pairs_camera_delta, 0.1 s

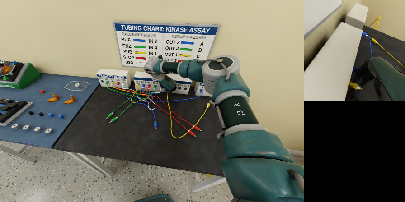R 103 -75 738, -2 45 89, 96 26 -11, 7, tips 18 29 107, 18 59 106, 6 43 71, -10 40 64, -21 39 58. Base. Head -12 46. Camera 528, 0 -69 -72

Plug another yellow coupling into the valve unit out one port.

position x=+5 y=-2 z=+1 rotation rx=+0.0 ry=-0.1 rz=-0.1 grip=+5 thumb thumb_x=+0 thumb_y=+0 thumb_z=-1 index index_x=-1 index_y=+10 index_z=+2 middle middle_x=+0 middle_y=+0 middle_z=+2 ring ring_x=+0 ring_y=+0 ring_z=+2 little little_x=+0 little_y=+0 little_z=+2 | base forward=+0 left=+0 turn_left=+0.0
